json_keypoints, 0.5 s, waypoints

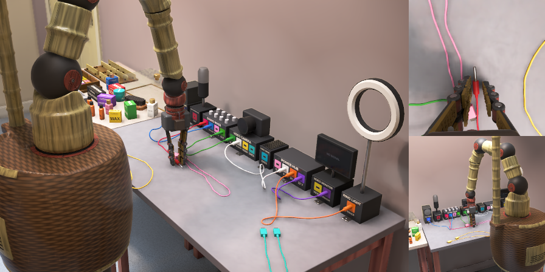R 487 117 821, -2 -5 -100, -97 24 1, 22. Base. Camera -467 -1245 1697, 56 71 -43, 78 -62 0
{"arm": {"points": [489.3, 122.8, 941.2, 507.6, 112.3, 821.2, 467.0, 122.5, 821.4]}, "base": [0.0, 0.0, 0.000]}

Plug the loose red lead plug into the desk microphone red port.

{"arm": {"points": [492.3, 133.7, 941.6, 510.7, 123.7, 821.6, 470.0, 133.9, 821.8]}, "base": [-0.1, 0.0, 0.000]}
